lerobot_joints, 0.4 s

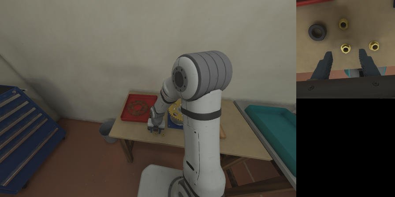R joints -29 22 134 0 23 27, 383 177 43, 0 0 -100, 2 -100 0, 48. Torso joints 465. Base. Head 10 42. Camera 6 165 703, 73 13 -67, 18 -98 0
{"j1.pos": -28.7, "j2.pos": 22.2, "j3.pos": 134.5, "j4.pos": 0.4, "j5.pos": 23.2, "j6.pos": 27.1, "grip.pos": 44, "t1.pos": 464.8, "forward.pos": 0.0, "left.pos": 0.0, "turn_left.pos": 0.0, "pan.pos": 10.1, "tilt.pos": 42.0}

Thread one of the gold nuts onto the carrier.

{"j1.pos": -28.5, "j2.pos": 26.3, "j3.pos": 134.6, "j4.pos": 0.5, "j5.pos": 18.9, "j6.pos": 27.3, "grip.pos": 26, "t1.pos": 464.9, "forward.pos": 0.0, "left.pos": 0.0, "turn_left.pos": 0.0, "pan.pos": 10.0, "tilt.pos": 42.0}
